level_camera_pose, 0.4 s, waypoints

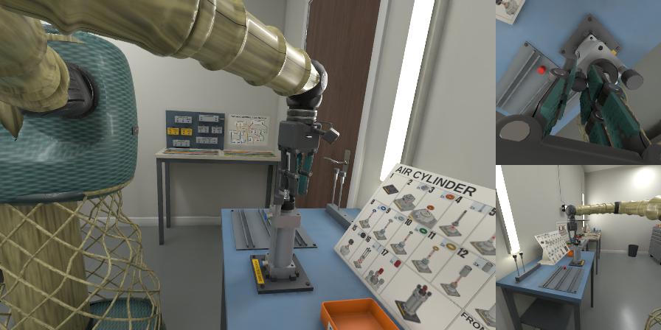R 116 159 503, 0 100 0, -84 0 -54, 17. Base. Camera 376, 1 22 97, 100 -6 0
R529540376500600500416500446017 B500500500

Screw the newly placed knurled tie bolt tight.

R529540376500600500415500447032
